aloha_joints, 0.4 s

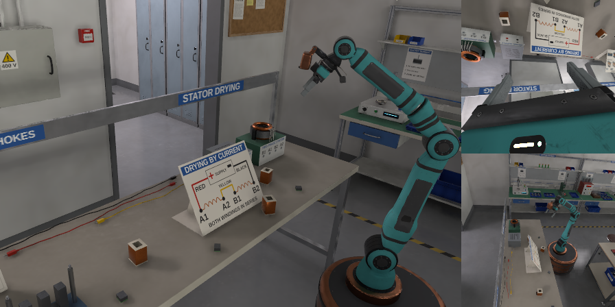R joints -39 -15 73 0 88 0, 411 283 556, 45 36 -82, -63 78 0, 110. Base. Camera -656 1508 949, 72 -57 -40, -60 -80 6
[-0.678, -0.270, 1.267, 0.000, 1.533, 0.003, 1.00, 0.000, 0.000, 0.000]

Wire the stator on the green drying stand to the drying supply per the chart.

[-0.677, -0.271, 1.267, 0.001, 1.533, 0.002, 1.00, -0.009, 0.065, 0.001]
